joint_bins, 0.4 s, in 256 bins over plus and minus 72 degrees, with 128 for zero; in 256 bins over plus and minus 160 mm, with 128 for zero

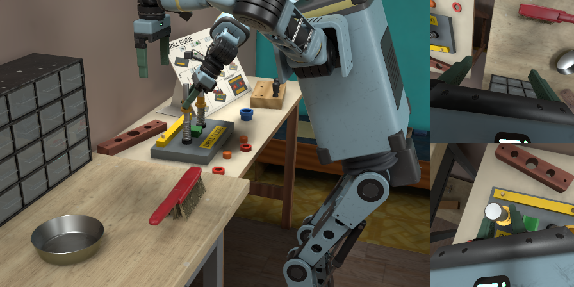R joints 125 7 -117 107 55 -54 -91, 485 72 177, 52 29 -80, 49 -87 0, 28. L joints 8 122 23 101 122 -91 22, 408 438 404, 0 0 -100, 0 100 0, 110. Torso joints 456. Base. Camera -208 1658 786, 32 -86 -40, -94 -35 0

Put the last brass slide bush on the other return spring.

121 127 125 125 120 129 131 61 128 128 128 128 128 128 128 255 128 128 128 128
